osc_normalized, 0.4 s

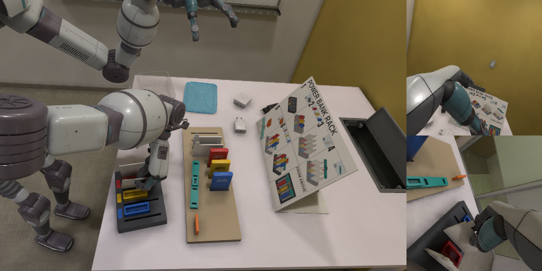R 619 -83 118, -55 -17 -82, 47 -87 -14, 0, tips 21 48 153, 34 67 155, 9 68 154. L 752 287 493, 64 -55 -53, -73 -64 -22, 119, tips 21 14 152, 30 -130 154, 6 -130 154. Base. Camera 845 -520 876, -7 67 -74, 97 20 10

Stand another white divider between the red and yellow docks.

[-0.041, 0.092, -0.001, -0.221, -0.120, 0.009, 0.99, 0.010, -0.002, 0.001, 0.000, 0.000, 0.000, 0.000, 0.000, 0.000, 0.000, 0.000, 0.000, 0.000, 0.000, 0.000, -1.00, 0.000, 0.000, 0.000, 0.000, 0.000, 0.000, 0.000, 0.000, 0.000, 0.000, 0.000, 0.000]
